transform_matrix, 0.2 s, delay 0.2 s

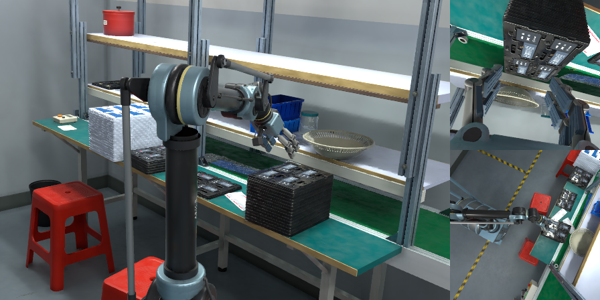R 862 256 290, 68 7 -73, -9 100 0, 82. Camera -437 -849 758, 66 70 -28, 73 -68 5
matrix: -0.725 -0.095 0.682 0.862 -0.068 0.995 0.066 0.256 -0.685 0.001 -0.729 0.290; gripper: 0.082

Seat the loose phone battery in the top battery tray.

matrix: -0.723 -0.095 0.684 0.845 -0.068 0.995 0.066 0.254 -0.687 0.002 -0.726 0.313; gripper: 0.081
